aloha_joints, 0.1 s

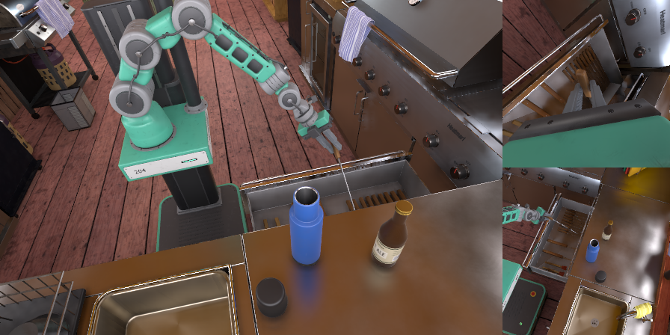R joints -87 32 26 87 14 -1 -73, 168 615 782, 26 55 -80, 32 73 61, 19. Torso joints 499. Camera 904 281 1523, -70 3 -71, 17 98 -13
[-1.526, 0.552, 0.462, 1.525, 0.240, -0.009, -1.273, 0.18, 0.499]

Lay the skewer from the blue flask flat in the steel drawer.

[-1.526, 0.562, 0.462, 1.520, 0.240, -0.015, -1.271, 0.01, 0.499]
